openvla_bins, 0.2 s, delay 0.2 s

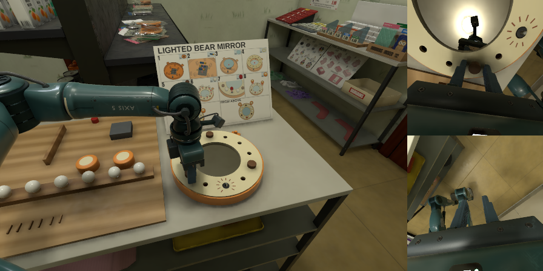R 386 167 258, 0 78 63, 93 22 -28, 30. L -37 97 517, 0 78 63, 32 59 -74, 36. Base. Head 17 39. Camera 450, 0 -78 -63

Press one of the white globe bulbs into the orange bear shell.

128 128 128 128 128 128 70 106 119 122 128 89 97 101 128 128 128 128 128
